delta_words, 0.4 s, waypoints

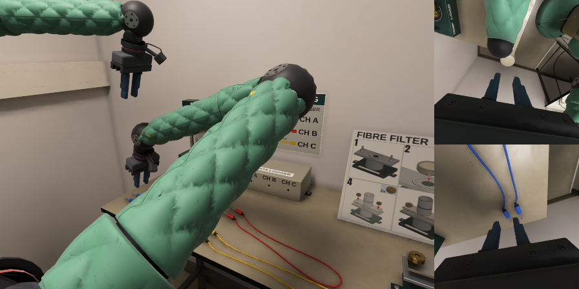R -304 427 835, -26 94 22, -65 0 -76, 28. L -271 87 762, -30 94 17, -49 0 -87, 28. Base. Camera 1388, -1 33 95, 100 4 0

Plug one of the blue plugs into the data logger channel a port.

R left 19 down 63 away 20 cw 1 L left 1 away 1 tipaway 0 B500500500
